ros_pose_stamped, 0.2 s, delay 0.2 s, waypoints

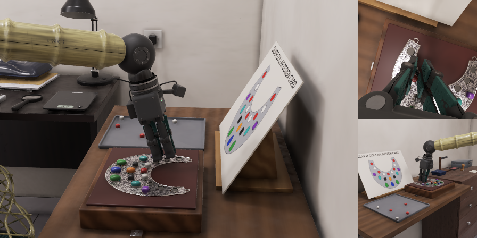R 861 -314 926, 25 5 -97, 17 -99 0, 13. Base. Camera 1123 -1292 1380, -21 91 -35, 97 23 1
pose: {position: {x: 0.8614, y: -0.3144, z: 0.9264}, orientation: {x: -0.988, y: -0.083, z: -0.127, w: 0.012}}
gripper: {position: 0.0125}
base: {forward: 0.0000, left: 0.0000, turn_left: 0.000}

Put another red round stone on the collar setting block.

pose: {position: {x: 0.8604, y: -0.3144, z: 0.9203}, orientation: {x: -0.989, y: -0.082, z: -0.126, w: 0.008}}
gripper: {position: 0.0080}
base: {forward: 0.0004, left: 0.0000, turn_left: -0.001}
